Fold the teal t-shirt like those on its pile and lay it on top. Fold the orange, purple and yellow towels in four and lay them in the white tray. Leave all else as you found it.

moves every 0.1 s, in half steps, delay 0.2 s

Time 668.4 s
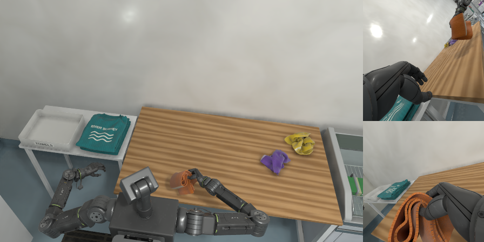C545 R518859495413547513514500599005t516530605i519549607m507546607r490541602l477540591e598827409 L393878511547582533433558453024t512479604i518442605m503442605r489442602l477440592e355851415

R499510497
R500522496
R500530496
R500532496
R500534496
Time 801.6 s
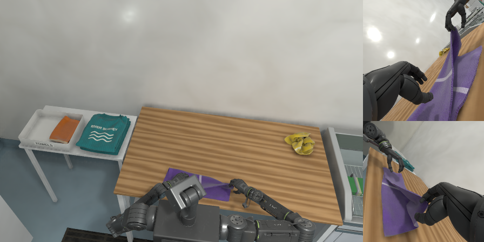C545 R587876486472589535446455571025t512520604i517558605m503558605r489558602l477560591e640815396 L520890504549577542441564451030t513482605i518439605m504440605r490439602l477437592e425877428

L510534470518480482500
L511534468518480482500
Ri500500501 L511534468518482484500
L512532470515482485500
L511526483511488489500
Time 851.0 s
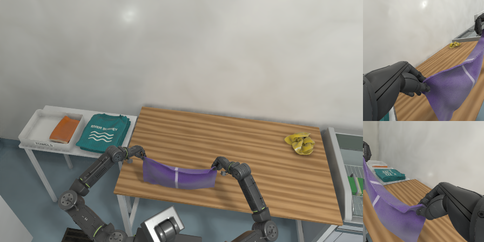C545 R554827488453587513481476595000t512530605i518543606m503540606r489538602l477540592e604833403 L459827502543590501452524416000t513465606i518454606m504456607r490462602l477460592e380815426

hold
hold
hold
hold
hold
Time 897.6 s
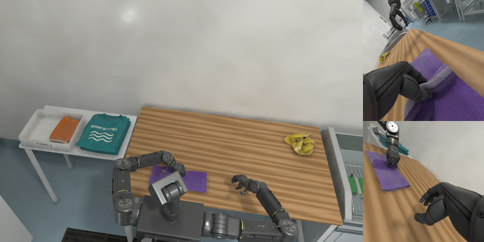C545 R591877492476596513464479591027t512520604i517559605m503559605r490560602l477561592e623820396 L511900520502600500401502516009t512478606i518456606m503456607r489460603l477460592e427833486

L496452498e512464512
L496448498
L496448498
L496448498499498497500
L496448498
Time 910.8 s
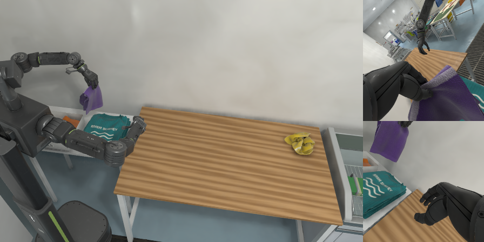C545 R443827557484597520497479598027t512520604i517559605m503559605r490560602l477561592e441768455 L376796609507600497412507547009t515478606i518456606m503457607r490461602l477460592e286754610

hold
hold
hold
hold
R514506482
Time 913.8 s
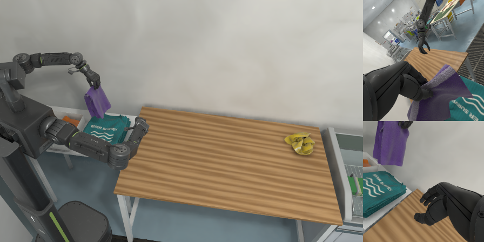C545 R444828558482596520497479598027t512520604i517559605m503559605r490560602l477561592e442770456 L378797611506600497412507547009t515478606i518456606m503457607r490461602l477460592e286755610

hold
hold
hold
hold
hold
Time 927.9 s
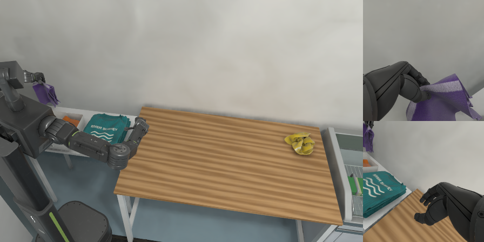C545 R444828558482596520497479598027t512520604i517559605m503559605r490560602l477561592e442770456 L270836669503597524487524404009t509479605i518458606m504456607r490461602l477460592e221766585

hold
hold
hold
hold
hold
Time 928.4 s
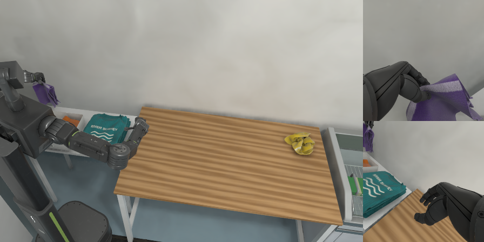C545 R444828558482596520497479598027t512520604i517559605m503559605r490560602l477561592e442770456 L270836669503597524487524404009t509479605i518458606m504456607r490461602l477460592e221766585

hold
hold
hold
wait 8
L502508501
L504514506
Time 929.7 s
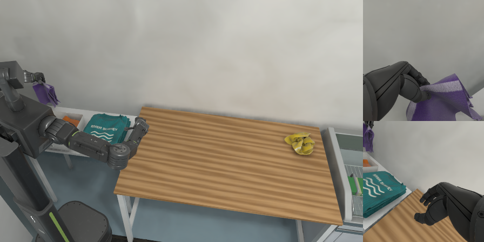C545 R444828558482596520497479598027t512520604i517559605m503559605r490560602l477561592e442770456 L270836669503597524487524404009t509479605i518458606m504456607r490461602l477460592e221766585

L504520510
L504524510
L503530508
L504536502
L502540496
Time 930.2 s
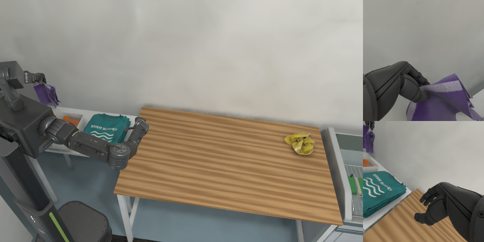C545 R444828558482596520497479598027t512520604i517559605m503559605r490560602l477561592e442770456 L270839672503597524487524404009t509479605i518458606m504456607r490461602l477460592e223767587

L503542493
L501544492
L502542490e517514516
L500534480504500500500
L497526466507500499500
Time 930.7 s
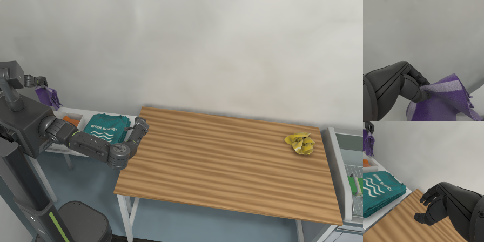C545 R444828558482596520497479598027t512520604i517559605m503559605r490560602l477561592e442770456 L270847672503597524487524404009t509479605i518458606m504456607r490461602l477460592e225769589

L496520453510500498500
L494518448510500498500
L494516446512500498500
L496514448512500498500
L497514449512500498500
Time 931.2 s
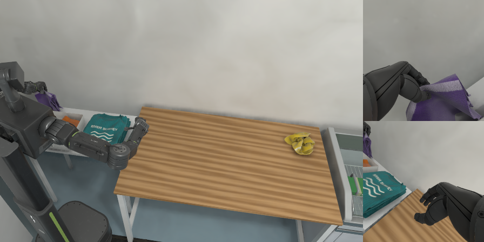C545 R444828558482596520497479598027t512520604i517559605m503559605r490560602l477561592e442770456 L269853665504596529487529405009t509479605i518458606m504456607r490461602l477460592e224771587

L497514449512500498500
L496516448512500498500
L496516448512500498500
L496516448512500498500
L496518446512500498500
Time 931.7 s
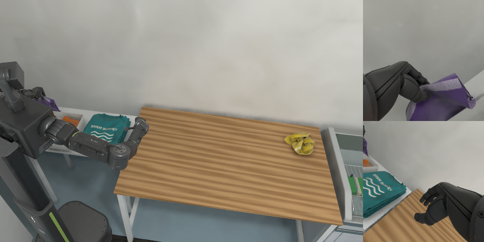C545 R444828558482596520497479598027t512520604i517559605m503559605r490560602l477561592e442770456 L268856655505593536487537408009t509478605i518458606m504456607r490461602l477460592e220772583

L496520446512500498500
L496520446512500498500
L496520446512500498500
L496520446512500498500
L496520448510500498500
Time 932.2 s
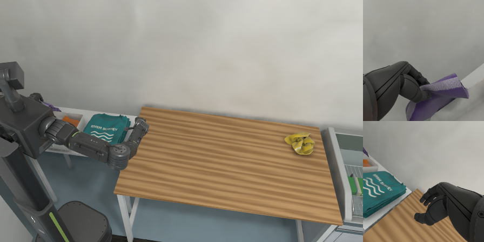C545 R444828558482596520497479598027t512520604i517559605m503559605r490560602l477561592e442770456 L267860645506590544487544411009t509478605i518458606m504456607r490461602l477460592e219774581

L496520446510500498500
L496520446512500498500
L495520450512500498500
L498514464
L500508478
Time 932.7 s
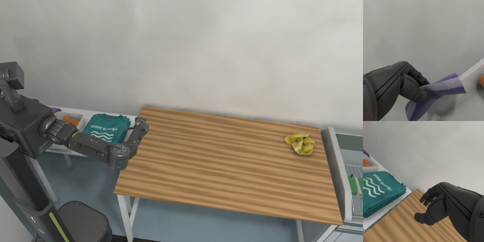C545 R444828558482596520497479598027t512520604i517559605m503559605r490560602l477561592e442770456 L265864635507586550488551415009t510478605i518457606m504456607r490461602l477460592e219777580

hold
hold
hold
hold
hold
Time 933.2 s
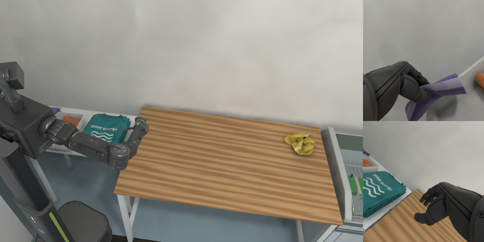C545 R444828558482596520497479598027t512520604i517559605m503559605r490560602l477561592e442770456 L265865632507585552488553416009t510478605i518457606m504456607r490461602l477460592e219778580

hold
L503498499
hold
hold
hold
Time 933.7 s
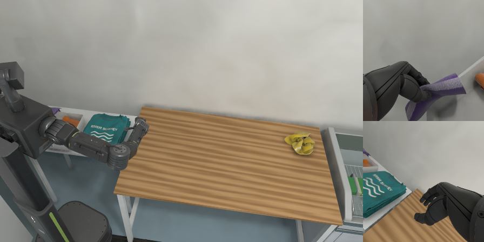C545 R444828558482596520497479598027t512520604i517559605m503559605r490560602l477561592e442770456 L265865632507585552488553416009t510478605i518457606m504456607r490461602l477460592e219778580

L502500496
hold
L500506485
L498512473503500499500
L498518462
L498522458
L497522455503500499500
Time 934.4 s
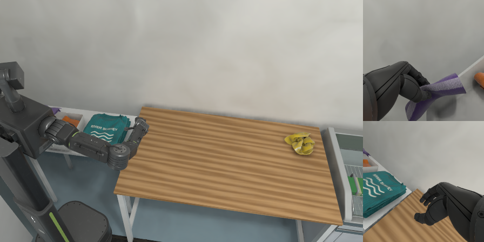C545 R444828558482596520497479598027t512520604i517559605m503559605r490560602l477561592e442770456 L264866631507585552488553416009t510478605i518457606m504456607r490461602l477460592e219779580

L497524455
L497524455
L496524457502500501500e501520492
L496522457504500502500e499524487
L497522455e496524483
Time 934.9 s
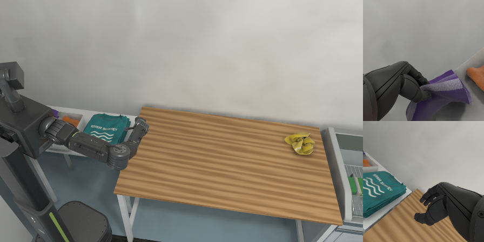C545 R444828558482596520497479598027t512520604i517559605m503559605r490560602l477561592e442770456 L263870623508584553489554417009t510478605i518457606m504456607r490461602l477460592e220782580

L497522455503500499500e496522483
L496522457503500499500e496522483
L496524462500500500500e498522484
L499528467497500501500e496520483
L499530471496500500500e495518481
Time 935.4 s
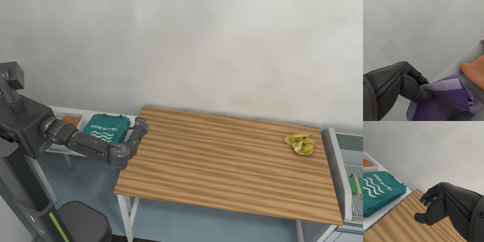C545 R444828558482596520497479598027t512520604i517559605m503559605r490560602l477561592e442770456 L262875615508583555488555417009t510478605i518457606m504456607r490461602l477460592e220788577

L498532473493500501500e495518481
L498532473493500501500e495516481
L498532473493500501500e495516481
L500532474493500501500e497516481
L499532476493500501500e497516481
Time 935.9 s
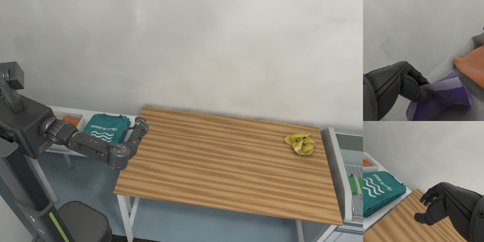C545 R444828558482596520497479598027t512520604i517559605m503559605r490560602l477561592e442771456 L262881609507585552488553416009t510478605i518457606m504456607r490461602l477460592e220792574

L499532476493500501500e497516481
L497532475493500501500e497516481
L498530480493500501500e498514484
L500528485491500501500
L502526490
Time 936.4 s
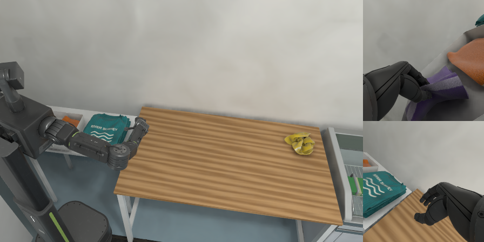C545 R444828558482596520497479598027t512520604i517559605m503559605r490560602l477561592e442771456 L261888605506588548488548413009t510478605i518458606m504456607r490461602l477460592e219796570

L501524492493500501500
L502524494491500501500
L502524494491500501500
L502518494
L502510496
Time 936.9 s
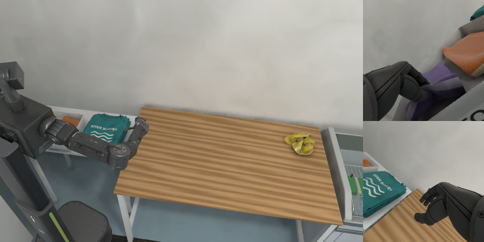C545 R444828558482596520497479598027t512520604i517559605m503559605r490560602l477561592e442771456 L261893603506590543487544411009t510478605i518458606m504457607r490461602l477460592e220799568

hold
hold
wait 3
L502500496t502492499i499500500m500501499r500499500l499498500
L502498494497500501500t502498499i500492501m499493500r499493501l498491501
Lt502504499i500483501m500486500r499479501l499482501
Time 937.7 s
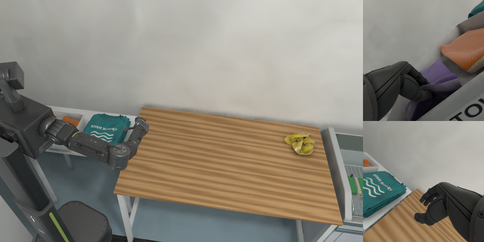C545 R444828558482596520497479598027t512520604i517559605m503559605r490560602l477561592e442771456 L261896602506591540487541410009t510479605i518458606m504457607r490461602l477460592e221800568

L502498494t502506499i500482500m500483499r499478500l500477500
Lt502507499i499483498r500483500l501485499
L500498494498500499500t501504500i500491498m500492499r501492499l501494499
Li500496499l501496499
L500498494497500501500
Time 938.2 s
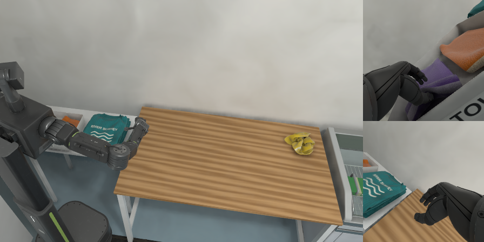C545 R444828558482596520497479598027t512520604i517559605m503559605r490560602l477561592e442771456 L261895602505592539487539409033t513484604i518439606m503439606r489438603l476438592e220799568

L502498494r500499500
L502498494497500501500
Ll500499500
hold
hold
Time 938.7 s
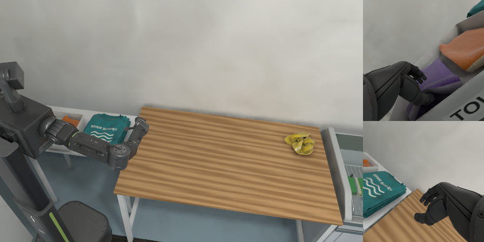C545 R444828558482596520497479598027t512520604i517559605m503559605r490560602l477561592e442771456 L260895601505593537487538408036t513485605i518437605m503437605r489436602l477435592e220799568

L502492494
L502484494
L501478492498500499500
L501474492
L502474490497500501500
L502474490
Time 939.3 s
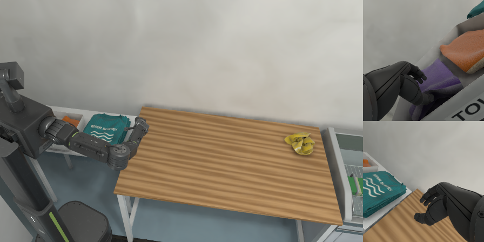C545 R444828558482596520497479598027t512520604i517559605m503559605r490560602l477561592e442771456 L260893601505593537487537408036t513485605i518437605m503437605r489436602l477435592e219797569

L502476490497500501500
L501476492
L499476491
L501474492498500499500
L502466496
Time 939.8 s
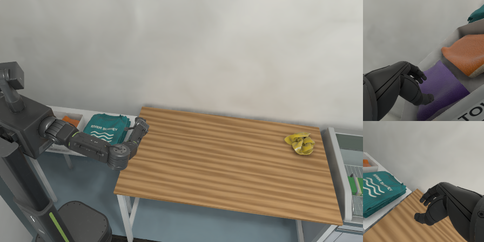C545 R444828558482596520497479598027t512520604i517559605m503559605r490560602l477561592e442771456 L260888599505594535487535407036t513485605i518437605m503437605r489436602l477435592e217792569

L504458502497500501500
L504450506497500501500
L505448509497500501500
L505446509498500499500
L503448508498500499500
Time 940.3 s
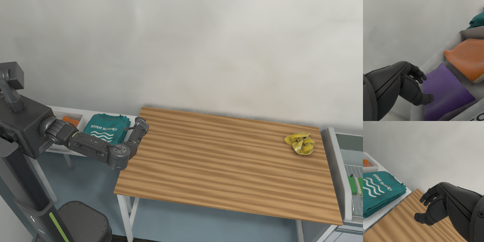C545 R444828558482596520497479598027t512520604i517559605m503559605r490560602l477561592e442771456 L260880599504594533487533407036t513485605i518437605m503437605r489436602l477435592e215786570

L503448508498500499500
L504450506497500501500
L505464504
hold
hold
